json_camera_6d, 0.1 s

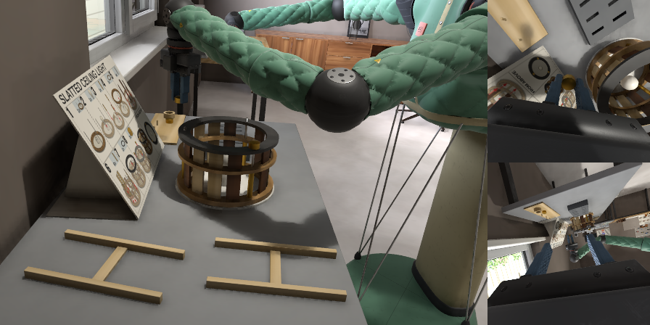R -64 -452 1704, -12 75 -65, 99 10 -6, 66. L -173 -176 1145, -8 91 40, 74 32 -59, 25. Camera 1259, 8 -91 -41
{"right": {"position": [-0.064, -0.452, 1.704], "rotation": [-0.023, 0.656, 0.754, 0.993, 0.102, -0.059], "gripper": 0.066}, "left": {"position": [-0.173, -0.176, 1.145], "rotation": [0.668, -0.255, 0.700, 0.741, 0.324, -0.589], "gripper": 0.025}}

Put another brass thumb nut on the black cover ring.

{"right": {"position": [-0.064, -0.452, 1.704], "rotation": [-0.023, 0.656, 0.754, 0.993, 0.101, -0.058], "gripper": 0.066}, "left": {"position": [-0.163, -0.175, 1.101], "rotation": [0.405, -0.343, 0.848, 0.911, 0.228, -0.343], "gripper": 0.000}}
